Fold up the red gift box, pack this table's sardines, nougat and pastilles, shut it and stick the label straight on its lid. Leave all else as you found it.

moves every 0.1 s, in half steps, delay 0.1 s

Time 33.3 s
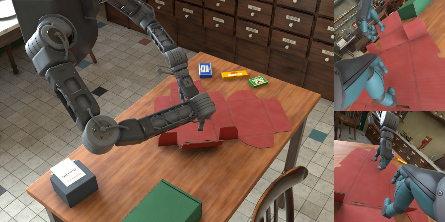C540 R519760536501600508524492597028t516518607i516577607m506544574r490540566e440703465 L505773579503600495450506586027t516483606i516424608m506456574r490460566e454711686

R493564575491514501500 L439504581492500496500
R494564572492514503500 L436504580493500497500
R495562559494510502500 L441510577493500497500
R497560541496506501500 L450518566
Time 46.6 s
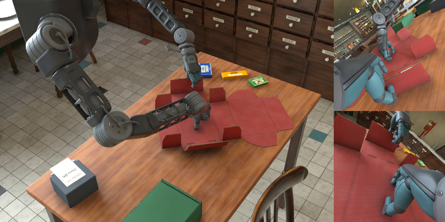C540 R519781556501600500535499594024t514521605i517575606m506544573r490540565e444711478 L514772608506598481474519595024t516479605i516423607m506456574r490459561e453694701

L494560485t499504501r500501504
L494546470t500503501r499500509
L495510472498500501500r500500503
L497482485493500497500r500501503
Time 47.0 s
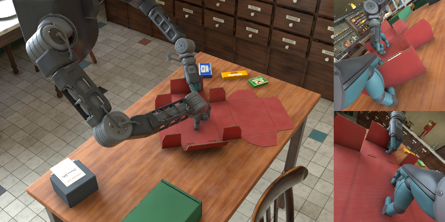C540 R519781556501600500535499594023t514521605i516575606m506544573r490540565e445711478 L514779604505599484474517595028t516484607i516423607m506456574r490459566e455698697

L497462488488500496500r500502502
L496450481484498499500
L497442468483498497500
L500440454483500497500
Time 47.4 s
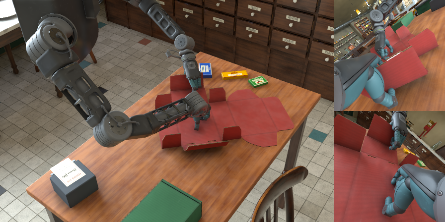C540 R519781556501600500535499594024t514520605i517574606m506544573r490540565e444711478 L515770602507597475474526593030t516486607i516423607m506456574r490459567e453696699

L501444438486500497500t501496499
L502454426489500498500r501501500
L503472413489500498500t500495498r501501499
L502492418t500495498
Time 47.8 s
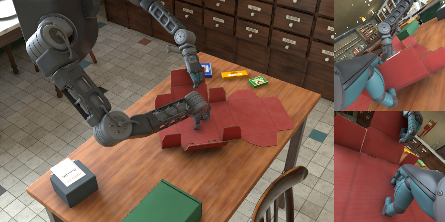C540 R519781556501600500535500594024t514520606i517574606m506544573r490540565e444711478 L517759590509595469476533591028t517483607i516423607m506456574r490459567e457698696

L495496472496498501500e510504490
L487498538501498502500t499498499
L484492572502498503500
L487476572505498504500t499499500r500503499
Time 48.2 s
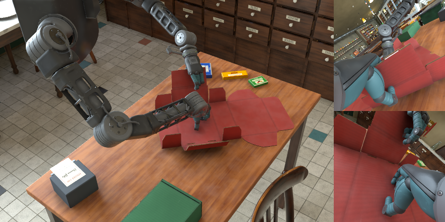C540 R519781556501600500535499594023t514521605i516575606m506544573r490540565e444711478 L516758593509595469476532592026t516481606i516423607m506456574r490459568e456695699

L493454561511496505500t499500500r500503498
L496438544516494506500
L497428524518494505500t500501500r500499499
L497428514519494504500t501502500
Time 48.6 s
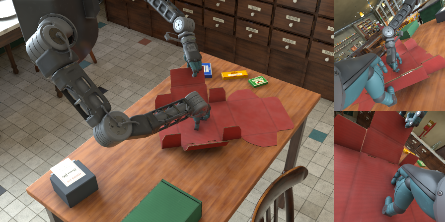C540 R519781556501600500535499594023t514521605i516575606m506544573r490540565e444711478 L515746603507597478472523593026t515481606i516423607m506456574r490461566e454684706

L497454507512496504500
hold
L496502501
hold
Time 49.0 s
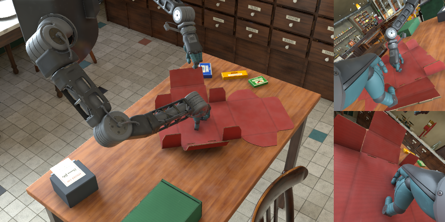C540 R519781556501600500535499594023t514521605i516575606m506544573r490540565e444711478 L515740604505599484470517594027t516482606i516423607m506456574r490460566e455682706

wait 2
L496502498
L495502496
L495502496
hold
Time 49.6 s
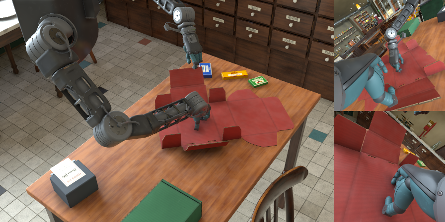C540 R519781556501600500535499594023t514521605i516575606m506544573r490540565e444711478 L515740603505599484470517594027t516482606i516423607m506456574r490460566e455682706

hold
R488488486499498503500
R487448477499494503500
R497418463503490501500t501498500i500501500m500500501r500500501
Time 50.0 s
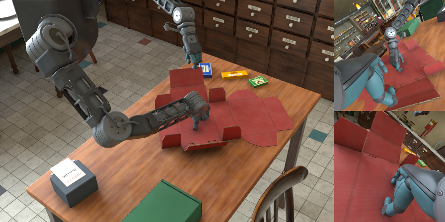C540 R517776554499600500533500594026t516519606i516576608m506544573r490540565e444709475 L514740603505599484470517594027t516482606i516423607m506456574r490460566e455682706

R503412447502484499500
R502414440500482500500t500499500
R500418440500480500500
R502420440500480500500
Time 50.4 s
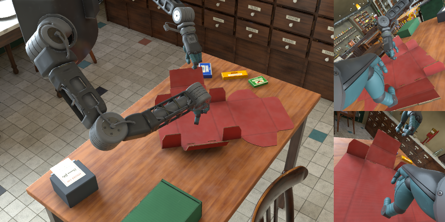C540 R517758542500600500521500598028t516518606i516577607m506544574r490540566e443702466 L514740603505599484470517594027t516482606i516423607m506456574r490460566e455682706

R503426444501482502500
R502452464
R499484488498496501500
R498500501
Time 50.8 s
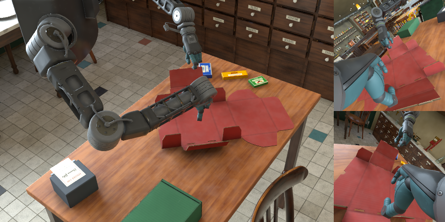C540 R517748535500600500513500599028t516517606i516577607m506544574r490540566e443697462 L514740603505599484470517594027t516482606i516423607m506456574r490460566e455682706

hold
hold
hold
R502502499
R503502498
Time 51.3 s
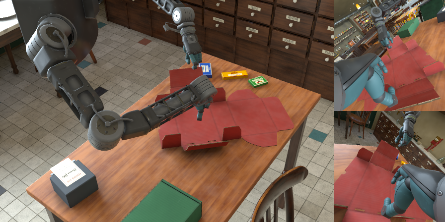C540 R517748535500600500513500599028t516517606i516577607m506544574r490540566e443697462 L514740603505599484470517594027t516482606i516423607m506456574r490460566e455682706

hold
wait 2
Lt500501501i500499502
Lt501505508i500493510m500499511r500501505
Lt503514516i501482517m499489533r499498526
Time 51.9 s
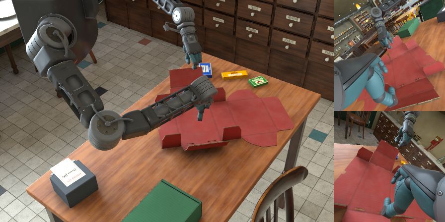C540 R518748535500600500513500599028t516517606i516577607m506544574r490540566e443697462 L514740603505599484470517594030t517484609i516421611m506457577r490461567e455682706

Lt498523515i503477514m498459547r497472551
Lt497523509i504483507m498446539r496444550
Lt498515502i502493501m499455518r498441529
Lt500506500i503496499m500476502r500459506
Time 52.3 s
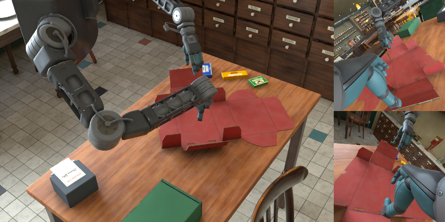C540 R518748535500600500513500599028t516517606i516577607m506544574r490540566e443697462 L514740603505599484470517594092t515509624i519397625m504407626r487413624e455682706

Lt500503499m500487499r501481498
Lr500491498
Rt500500501i500500502 Lr500496499
Rt501496507i500506509m500500509r500499504 Li500497499
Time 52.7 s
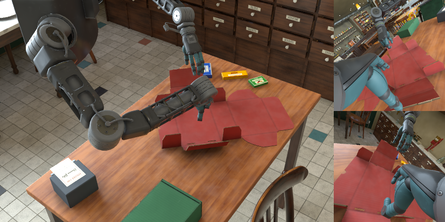C540 R518748535500600500513500599028t516517607i516577608m506544574r490540566e443697462 L514740603505599484470517594096t515512623i521397625m504394625r487394622e455682706

Rt503487514i501517516m499508529r499500523
Rt499478516i502521515m498536547r498524549
Rt496477510i504521507m498559540r497552551
Rt498483503i504511501m499553521r498564531
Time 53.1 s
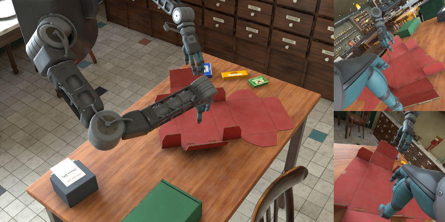C540 R518748535500600500513500599076t516496624i518601625m504574622r488560615e443697462 L514740603505599484470517594096t515512623i521395624m504394625r487393622e455682706

Rt499492499i503505499m500528504r500540508
Rm500511499r500518498
Rt500499500r500508498
R499500498501500497500t500508501i500494500m500494499r500496499 L503500498501502502500t500487502i500506501m500507500r500507500
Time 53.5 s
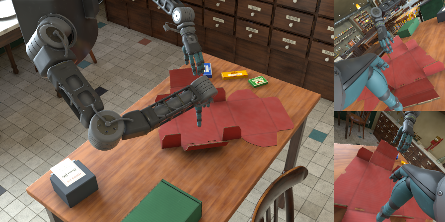C540 R518748535500600500513500599096t515488623i521603625m504605626r488603622e443697462 L514740603505599484470517594096t515512623i521395624m504394625r487393622e455682706

R489502495499496488500t500511501i500490500m500489500r500489500e486492483 L516504491506504505500t500482502i500512501m500512500r500512500
R480502489496492481500t500514501i500489500m500488500 L528506484508504509500t500484501i500512501m500512500r500512500
R475502485496490476500i500489500m500488500r500489500 L534508479510506510500t500489500m500512500r500511500
R475502485495490475500i500488500m500488500r500489500 L535508481510506510500t500489500i500508499m500512500r500512500
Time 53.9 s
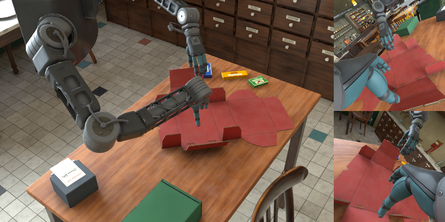C540 R515748533512599498508501600075t515502626i521591625m504592625r488591622e438696457 L519741600499599489473511596071t515494625i521408626m504408625r487407622e461686700

R477504487496490473500i500488500m500488500r500489500 L535508481511506509500t500487500i500509500m500512500r500512500
R477504487496488473500t500502498i500489500m500488500r500488500 L536506478511506509500t500494500i500510500m500512500r500512500
R475504485495490475500t500508499i500495500m500495500r500495500 L536506478511506512500t500497500i500511500m500507500r500510500
R475502485495490475500t500511500i500495500m500495500r500495500 L535508481511506512500t500498500i500509500m500505500r500505500
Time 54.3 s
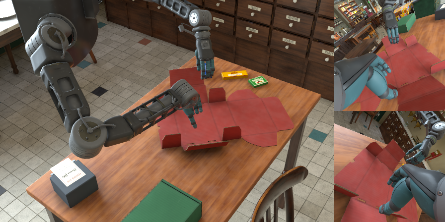C540 R511749530531595496501503600056t515507624i521577626m504578625r488577622e430694452 L526743596491599496477502597048t515484625i521420626m504422625r487422622e470690691

R475504485496490476500t500512500m500497500 L534508482510506510500m500504500r500503500
R475504485496490476500t500503500i500497500 L535508481511506509500t500497500m500503500
R478504486495490475500t501513499i500491499m500494499 L534508479511506509500t500494499i500505499m500503499
R478506486495490475500t500504500i500497500m500498500 L534508479510506510500t500499500i500501500m500501500r500501500
